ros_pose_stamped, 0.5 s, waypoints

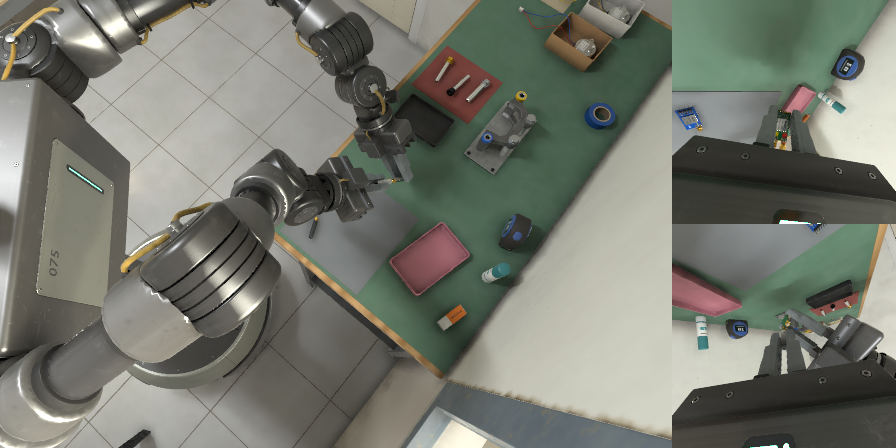R 606 99 135, 76 29 -59, -35 94 0, 9. L 659 131 94, 40 -54 -74, 64 -41 65, 19. Camera 490 -206 908, 3 29 -96, 100 -9 0
right_pose: {position: {x: 0.6060, y: 0.0992, z: 0.1354}, orientation: {x: -0.158, y: 0.876, z: 0.083, w: 0.448}}
right_gripper: {position: 0.0087}
left_pose: {position: {x: 0.6591, y: 0.1314, z: 0.0943}, orientation: {x: 0.838, y: 0.407, z: 0.065, w: 0.356}}
left_gripper: {position: 0.0188}

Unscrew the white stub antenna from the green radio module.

right_pose: {position: {x: 0.6058, y: 0.0991, z: 0.1356}, orientation: {x: -0.169, y: 0.874, z: 0.076, w: 0.449}}
right_gripper: {position: 0.0000}
left_pose: {position: {x: 0.6590, y: 0.1318, z: 0.0925}, orientation: {x: 0.840, y: 0.407, z: 0.068, w: 0.353}}
left_gripper: {position: 0.0000}
